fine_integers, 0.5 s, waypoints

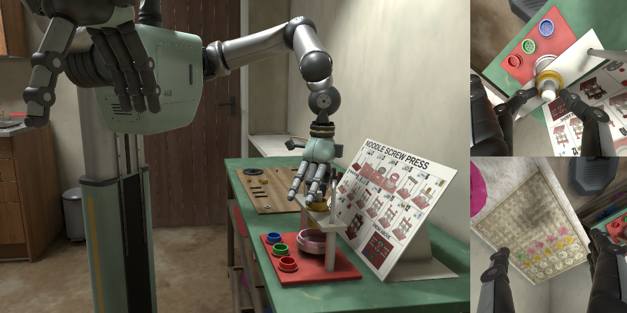R 376 -546 440, 0 0 -100, 0 100 0, 126, tips 0 -75 145, 23 74 147, 0 74 147, -23 74 147. L 528 14 178, -2 -2 -100, 24 97 -2, 33, tips 0 26 145, 23 -102 130, 0 -24 146, -23 -101 131. Base. Camera 677 -848 469, -39 89 -22, 92 40 -1
37590,-54637,43953,1,-31389,-24,12610,0,-7531,14509,2303,7365,14673,0,7365,14673,-2303,7365,14673,52753,1401,17847,-3860,-31041,323,3287,0,2611,14491,2303,-10231,12951,0,-2446,14620,-2303,-10082,13086,0,0,0

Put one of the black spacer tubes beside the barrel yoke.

37586,-54663,43941,1,-31388,-27,12610,0,-7528,14510,2303,7360,14675,0,7360,14675,-2303,7360,14675,52257,6242,23466,-3465,-31113,170,3556,0,2721,14476,2303,-10140,12992,0,-2611,14619,-2303,-10262,12950,0,-2,-2
